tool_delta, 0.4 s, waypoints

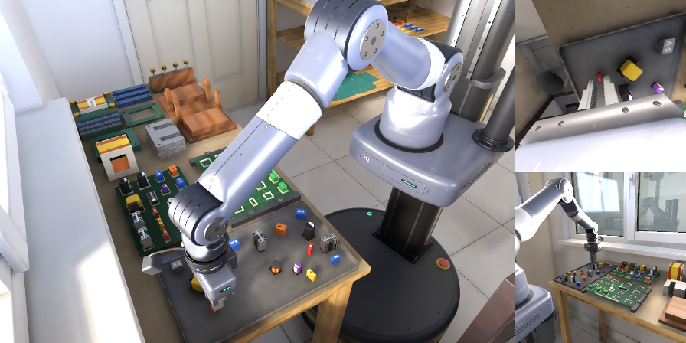R -89 609 350, -1 100 0, -54 0 84, 16. Base. Camera 655, -1 66 75, 100 2 0

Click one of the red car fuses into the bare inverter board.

R500500521501500499484 B500500500
